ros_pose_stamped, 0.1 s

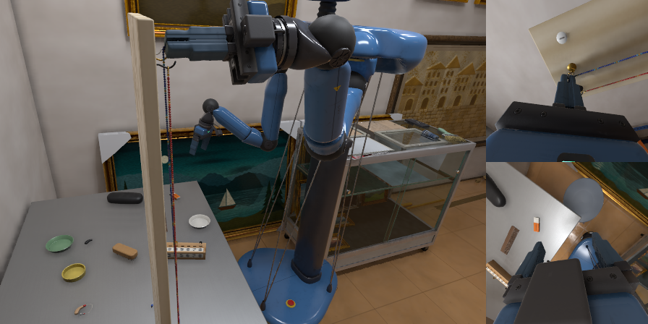R 382 -361 200, 23 -10 -97, -78 -61 -12, 94. L 747 559 780, 99 -12 -4, 3 50 -86, 2. Camera 862 958 823, -44 -79 -44, -89 46 6
right_pose: {position: {x: 0.3815, y: -0.3614, z: 0.1997}, orientation: {x: -0.889, y: 0.440, z: -0.126, w: 0.004}}
right_gripper: {position: 0.0940}
left_pose: {position: {x: 0.7467, y: 0.5588, z: 0.7801}, orientation: {x: -0.322, y: 0.644, z: -0.380, w: 0.581}}
left_gripper: {position: 0.0025}

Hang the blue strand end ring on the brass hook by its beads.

right_pose: {position: {x: 0.3814, y: -0.3615, z: 0.1997}, orientation: {x: -0.889, y: 0.440, z: -0.126, w: 0.004}}
left_pose: {position: {x: 0.7464, y: 0.5618, z: 0.7777}, orientation: {x: -0.328, y: 0.641, z: -0.386, w: 0.576}}
left_gripper: {position: 0.0058}
